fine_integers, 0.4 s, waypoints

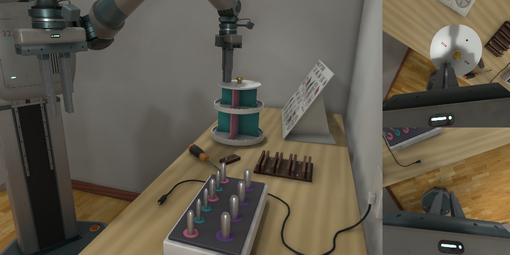R 552 -57 271, 0 0 -100, 6 -100 0, 22. L 382 615 233, 0 0 -100, 95 -30 0, 8. Base. Camera 1252 -256 456, -74 59 -32, 63 78 -1
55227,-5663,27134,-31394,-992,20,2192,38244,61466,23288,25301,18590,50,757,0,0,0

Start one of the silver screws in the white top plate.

55181,-5694,27185,-31406,-995,-30,2192,38251,61488,23170,31111,4497,33,0,3,40,0
